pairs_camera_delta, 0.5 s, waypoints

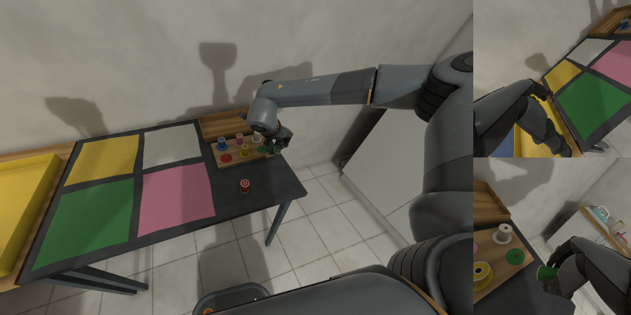R 143 -35 654, 2 68 73, 80 -45 40, 24, tips 16 25 123, 25 65 124, 6 66 124, -14 43 56. L -550 139 308, 0 67 74, 21 73 -65, 96, tips 17 13 122, 29 -106 123, 6 -107 125, -18 -107 121. Base. Head -12 48. Camera 553, 0 -67 -74

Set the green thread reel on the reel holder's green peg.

R: position x=-9 y=-17 z=+14 rotation rx=-8.4 ry=-3.6 rz=-16.2 grip=-15 thumb thumb_x=+1 thumb_y=+10 thumb_z=-2 index index_x=+0 index_y=-5 index_z=-1 middle middle_x=+0 middle_y=-5 middle_z=-2 ring ring_x=+0 ring_y=+0 ring_z=+0 | L: position x=+0 y=+0 z=+0 | base forward=+0 left=+0 turn_left=+0.0 | head pan=+0.1 tilt=+0.0
